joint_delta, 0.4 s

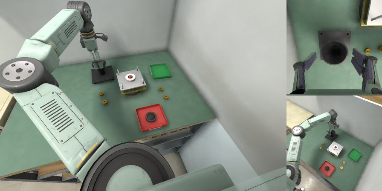R joints -41 104 89 65 78 97 62, 849 84 112, 0 0 -100, -100 -4 0, 100. Torso joints 597. Base. Head -15 52. Camera 228 -20 519, 60 -16 -79, -26 -96 0

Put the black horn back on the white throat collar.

R495484510515510482494474 B500500500
